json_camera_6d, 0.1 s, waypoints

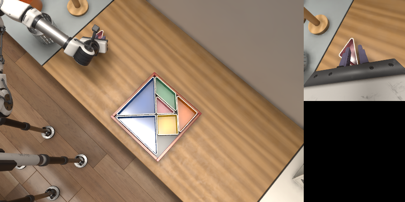R -237 -289 1193, 10 -50 86, 99 14 -4, 24. Base. Camera 1149, 0 -23 -97
{"arm": {"position": [-0.237, -0.289, 1.193], "rotation": [0.105, -0.853, -0.512, 0.989, 0.143, -0.036], "gripper": 0.024}, "base": [0.000, 0.000, 0.000]}

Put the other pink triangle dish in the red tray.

{"arm": {"position": [-0.237, -0.284, 1.214], "rotation": [0.109, -0.851, -0.513, 0.988, 0.148, -0.036], "gripper": 0.024}, "base": [0.000, 0.000, 0.000]}
